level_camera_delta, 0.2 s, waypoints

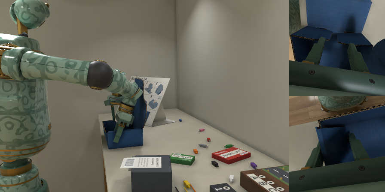R -135 321 1048, -37 93 -6, -22 -2 97, 48. L -136 282 1253, 1 100 1, 99 -1 14, 48. Base. Camera 1165, 0 14 99, 100 3 0

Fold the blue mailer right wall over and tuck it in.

R497510490496499507484 L499510501500500502501 B500500500
